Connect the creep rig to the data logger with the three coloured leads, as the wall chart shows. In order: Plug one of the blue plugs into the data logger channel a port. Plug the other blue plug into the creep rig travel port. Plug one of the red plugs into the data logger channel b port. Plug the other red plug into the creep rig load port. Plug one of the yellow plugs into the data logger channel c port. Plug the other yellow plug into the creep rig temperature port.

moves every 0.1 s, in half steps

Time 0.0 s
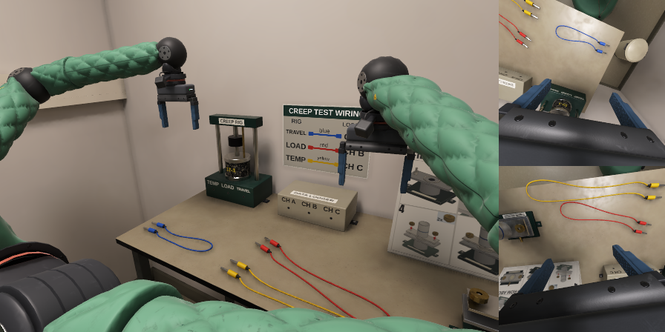C519 R561562390500600500410500544110e559550272 L442541472500600500410500543110e318505488

R496496497 L496498499
B497496500
B488487500
B478476500
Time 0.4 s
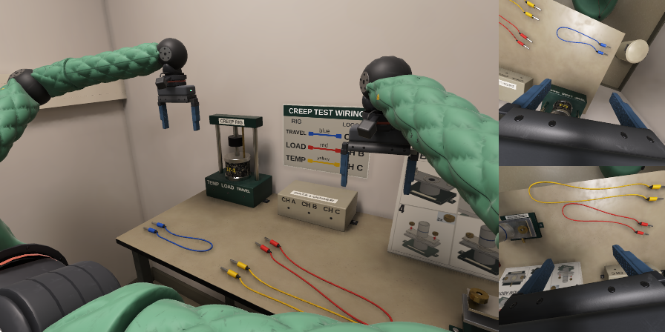C519 R563562387500600499410500544110e561550268 L443542469500600499410500543110e319505485

B470466500
B466462500
R500498498 B466462501
B472469500
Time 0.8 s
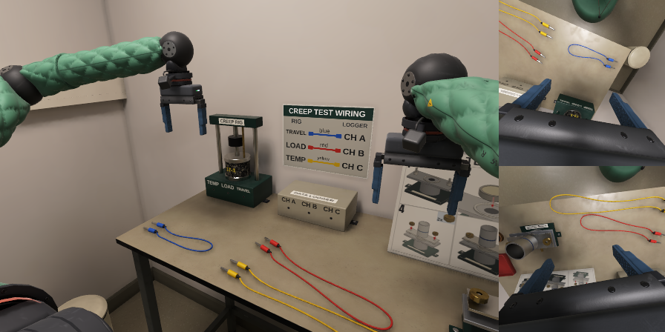C519 R572562366499600500410499544110e568551250 L452541447500600501410499543110e327504466

B481479500
L490502513
hold
hold
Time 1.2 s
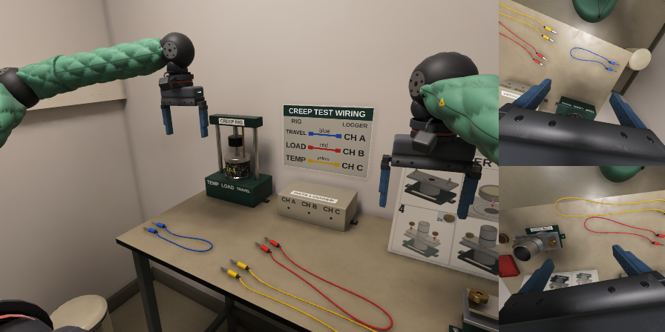C519 R572562364500600499410500544110e571548245 L453542446500600500410500543110e328506460

hold
hold
R474504508502494500460e504490515 L487486490506476499460
R447512532504488499460e508486529 L472478498511450496460
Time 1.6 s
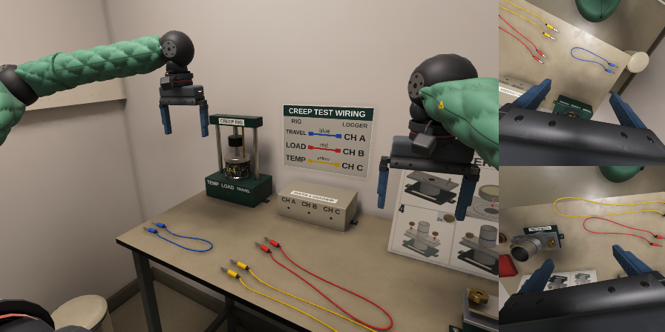C519 R570563365500600501409499541102e571550245 L452540444500600503405499532102e328504459

R422518549504482499460e508476540 L463472502513440496460
R417520552504480499460 L464474501514442498460
R412524557507478497460 L466474497514440500460
R402530562507474497475e502446553 L464468495516432500460e492448462
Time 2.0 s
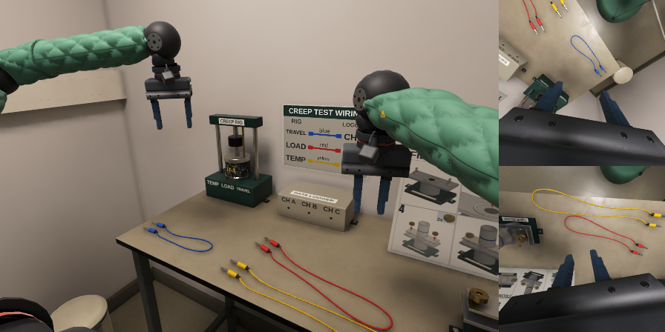C519 R552569377502600504404500527028e572544252 L445535444498599512401499488060e321494453

R393530567508472499500e501434563 L461466492518428503460e497442455
R386530572508472499500e499430575 L457464491519424507479e501440452
R386530572508472499500e498434583 L455466493517422509500e509444455
R388530572508472501500e495438588 L455466493515424510500e511448455
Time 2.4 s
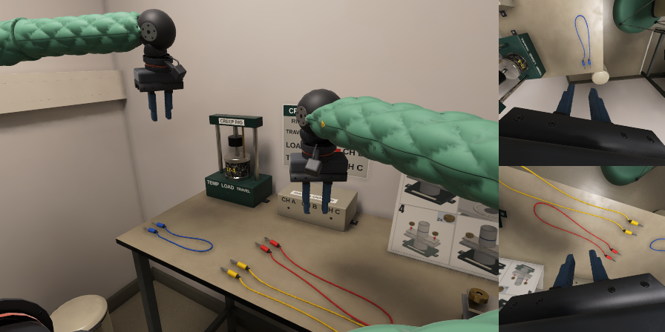C519 R529576391501600509400501507028e572530266 L436528443484597520422500437028e319482442

R388530572510472502500e492440596 L457468491513432510500e514444448
R386532572510472502500e488444603 L463472490511442510500e516436436
R386530570510472502500e485448609 L475478492507460507500e516452450
R386530570510472502500e482454617 L487488494501480504500e515480480
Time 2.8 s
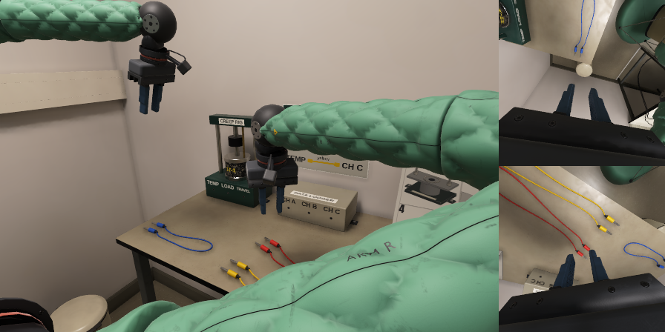C519 R506583407498599515401500486028e569517287 L430523441470594518451501413028e319469430

R388530572508472503500e477462622
R385532576508472503500e473466627 L496498501500500500500
R386532574508472503500e471476627
R384530569510472503500e466484628
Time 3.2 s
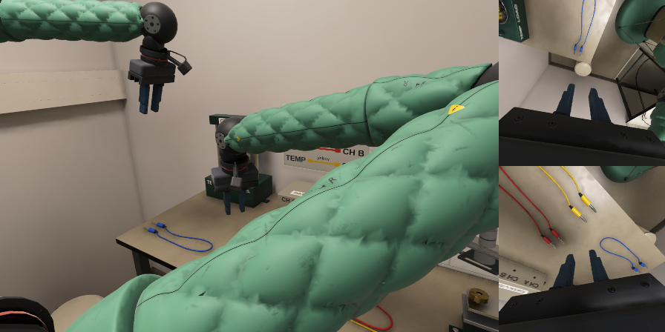C519 R482590422493598519406500466028e563509312 L430524442470594517451500413028e320469429

R387530568510472503500e462490628
R389528568510472503500e459498625
R386530570510472503500e452506628
R386532572507472505500e448514628
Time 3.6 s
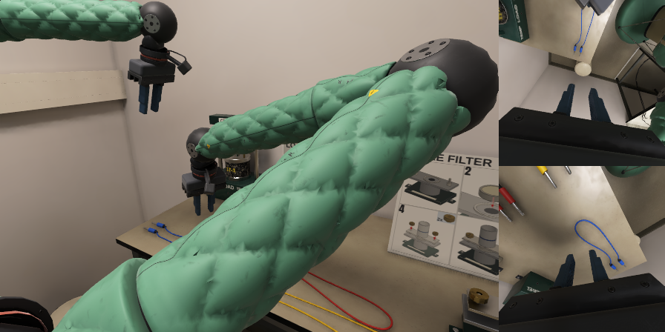C519 R459597437487597522415500448028e554507337 L430524441470594517451500413028e320468429

R384530573507472505500e446520627
R386530570507474505500e445528621
R389528568507474505500e442532615
R390530568507472505500e441540610
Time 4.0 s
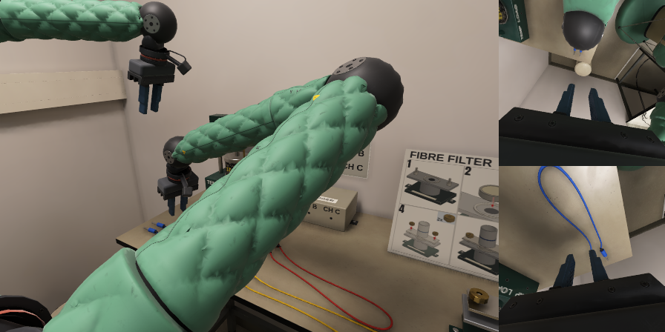C519 R435604452479595522426500432028e541510363 L430524442470594517451500413028e320468429

R408524557507476505500e450540589
R431518542506482503500
R460508526504490503500
R482500511
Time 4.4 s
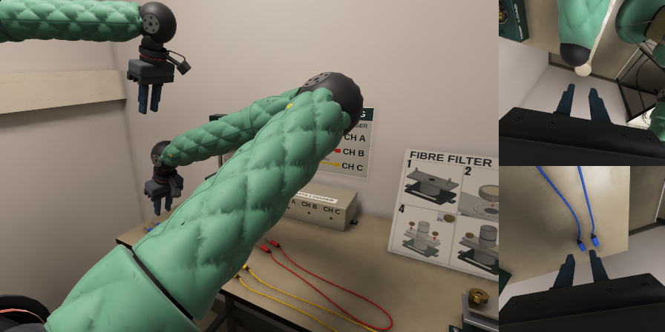C519 R422608460474594522435500424028e532515376 L430524442470594517451500413028e320468429

hold
hold
R501498496
hold
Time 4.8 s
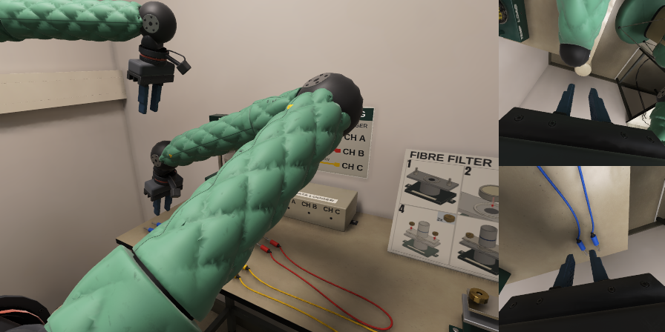C519 R422608460474594522435500424028e532515377 L430524442470594517451500413028e320468429

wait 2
R500498498
hold
L501496496
R501496496 L501494494
hold
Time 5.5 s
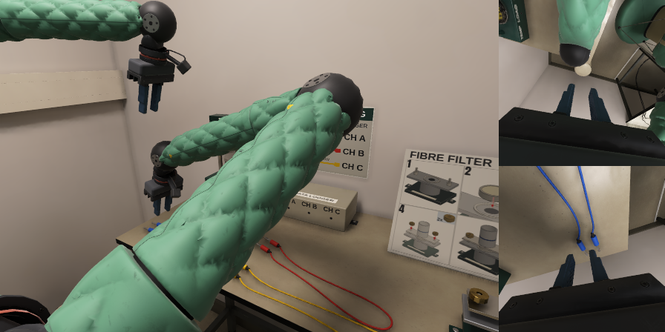C519 R422608460474594522435500424028e532515377 L430523441470594517451500413028e320468428

R501496496
L501498496
R500496498
R498502500
R488522510
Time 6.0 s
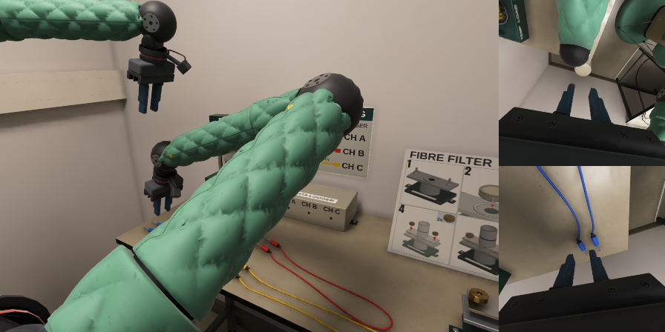C519 R422609460474594522435500424028e532516377 L430523441470594517451500413028e320468428

R479544519500502500500e476526539
R477558521 L498498498
R481558517
R491548509
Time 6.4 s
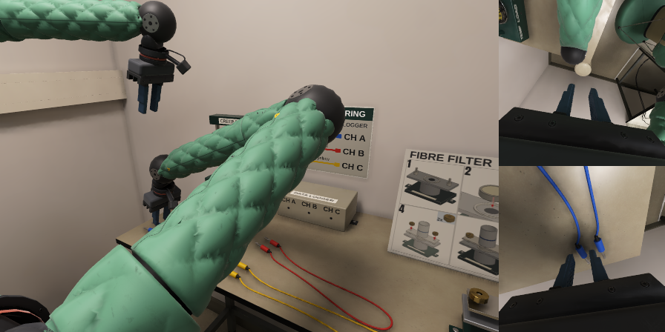C519 R418621465474594522434500425028e527521384 L430523441470594517451500413028e320468428

R496530501502500500500
hold
R501500496
hold
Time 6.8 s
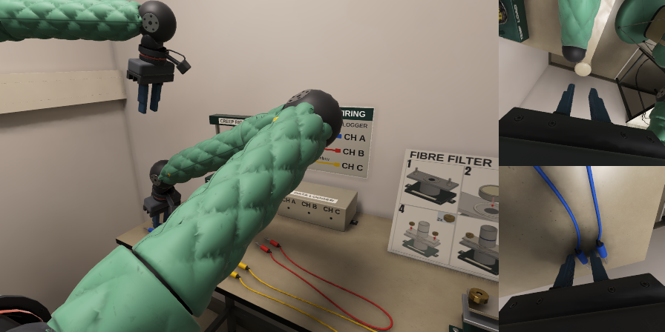C519 R417624465474594523434500425028e527523386 L430523441470594517451500413028e320468428

R501498496500500500472
hold
hold
hold
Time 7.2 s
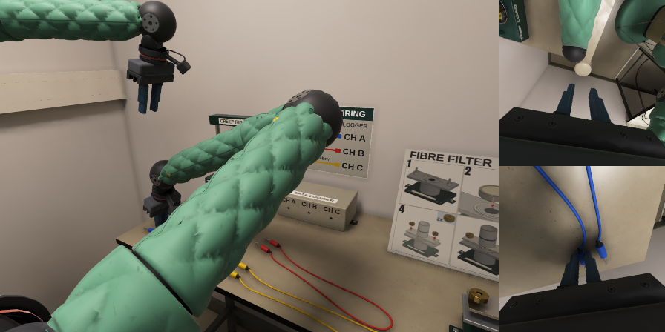C519 R417624465474594523434500425012e527523386 L430523441470594517451500413028e320468428

hold
hold
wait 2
R502468498500506500500e499488496
R508440499500514500500e500470484
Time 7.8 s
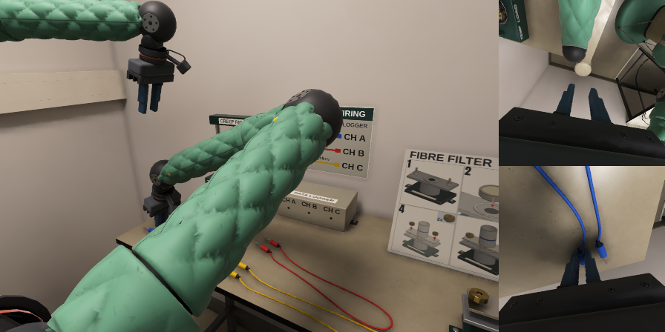C519 R417622465474594523433500426012e527521385 L430523441470594517451500413028e320468428

R539424496502532500500e512452461
R574436489500548500500e527452445 L499500496
R607458486500554500500e540462435 L498522500
R628488485500552500500e548480435 L495552505
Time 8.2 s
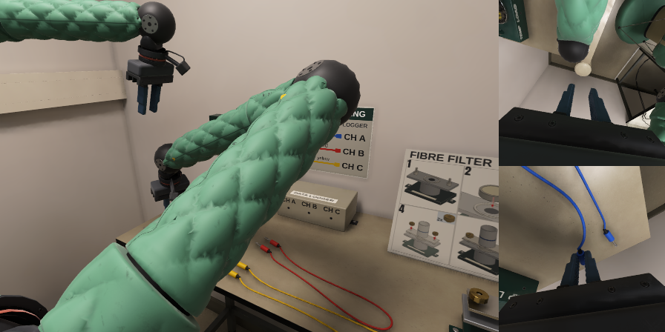C519 R431610463483594530414500449012e531509373 L429525441470594517451501413028e320469429

R636502486500552500500e550490435 L492584513
R634502484500550500500e546494438 L488602514
R632500484500550500500e544496438 L484612514
R634498482500552498500e542500440 L482616513
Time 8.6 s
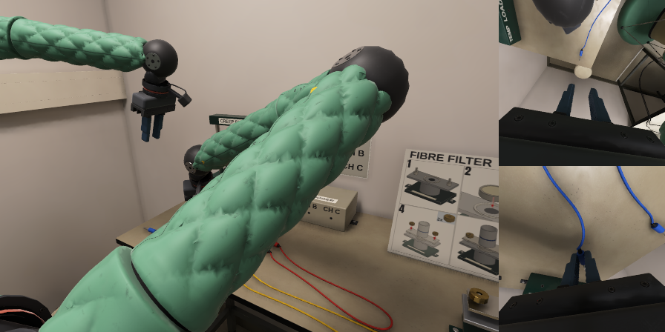C519 R460611461494594535401499485012e542506358 L427546445470594517451500413028e318475436

R633500480498552498500e555532444 L482614513
R635500480498552500500e561546445 L481616515
R634504482500550500500e559550446 L483616516
R634502482500552498500e556556448 L483618516
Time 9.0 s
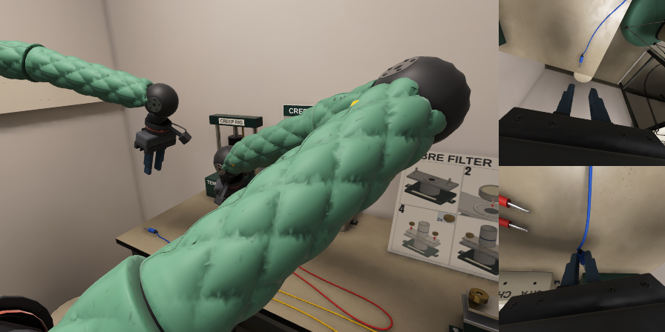C519 R489611457507594534403499522012e554512343 L423571448470594517451500413028e319483444

R628502483500552498500 L483614516
R619504490500548498500e535548467 L481612515
R592510508500532498500e530558488 L479610515
R561520525500514500500 L482600513
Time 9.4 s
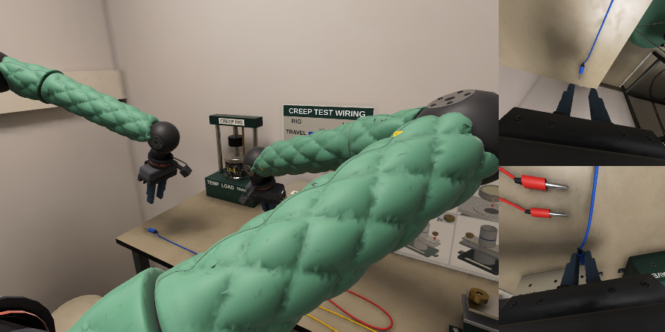C519 R514613455518594530415499552012e563522334 L420596452470594517451500413028e321493452

R539518536 L486580512
R523508534 L489552506e517530521
R509498518500500498500 L492522501e513514510
hold
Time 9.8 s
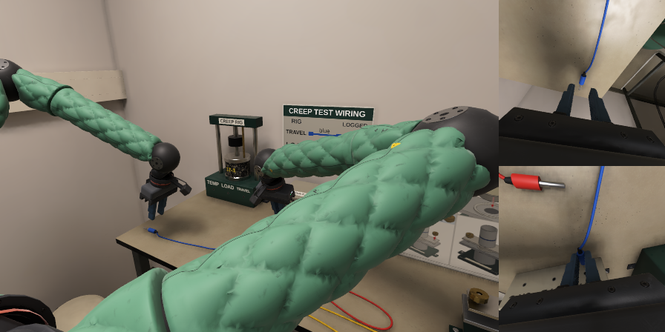C519 R520616462518594529416500554012e564526337 L418609454470594517451500413028e323498456

hold
hold
hold
hold
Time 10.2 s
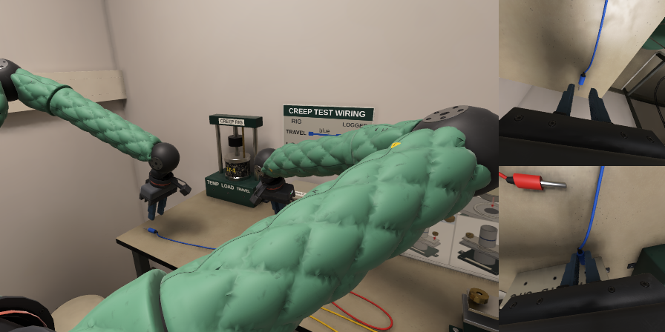C519 R520616461518594529416500554012e564526337 L418608453470594517451500413028e323499456

L498498500
hold
hold
hold
R496496499
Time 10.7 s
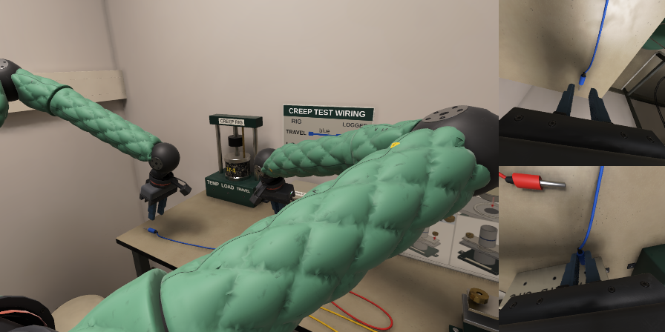C519 R520616462518594529416500554012e564526337 L419609454470594517451500413028e323499456

R494496501 L496498501
hold
hold
L496498499
hold
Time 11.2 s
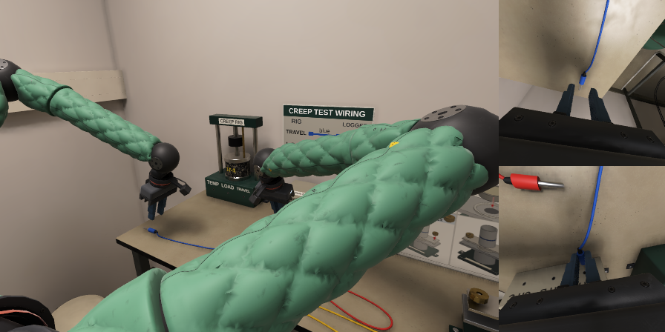C519 R520616462518594529416500554012e563526337 L418609454470594517451500413028e323499456

L496502499
R502496502 L485520504
R507496505 L472540510
R510496512 L470556514
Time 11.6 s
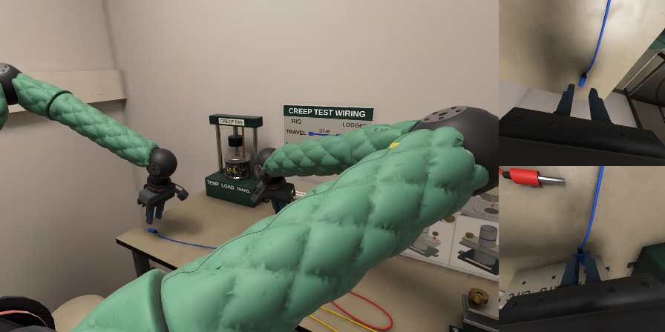C519 R521616463518594529416500554012e563526337 L415615455470594517451500413028e321501457

R510496516 L476558511e505536521
R509496518 L485548504500502500500e513528518
R513496524 L494530501
R512496526 L498514500
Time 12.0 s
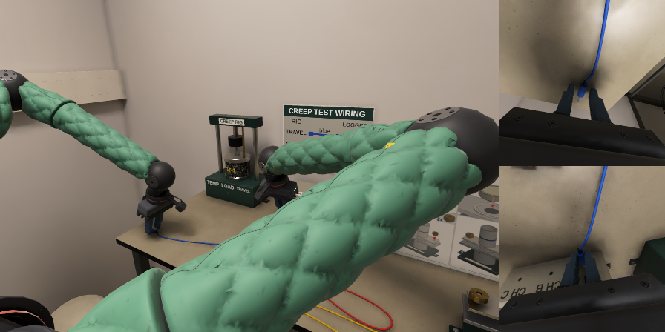C519 R524616466519594528416500554013e563527339 L413624457470594517450500413028e322506460

R513496524 L498504498500500500472
R511498522
R511496524 L498498500
R507496519
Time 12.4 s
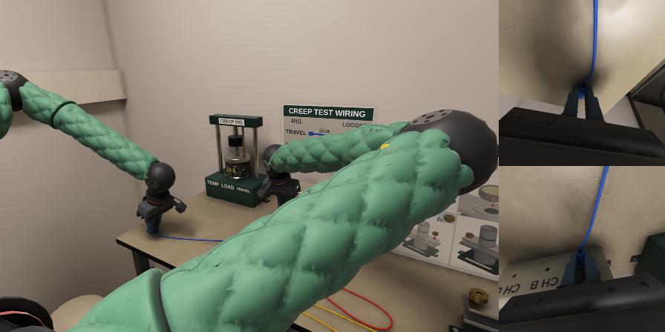C519 R526616470518594528416500554013e562528342 L413624456470594517450500413013e322506460

R504496515
hold
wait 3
L498500502
hold
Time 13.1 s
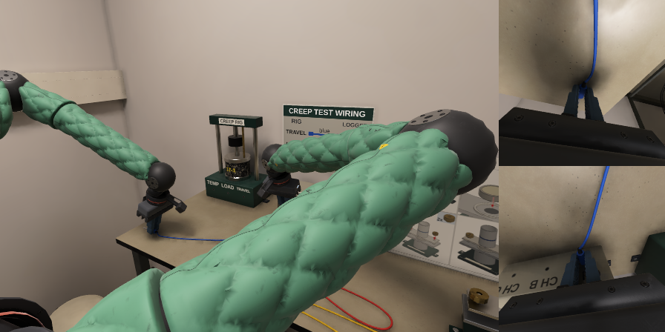C519 R526616470518594527416500554013e562528342 L413624457470594517450500413013e322507460

hold
R497496506
R494496499504500499515e497498504
R492496497 L498500500500500498500
L496500499
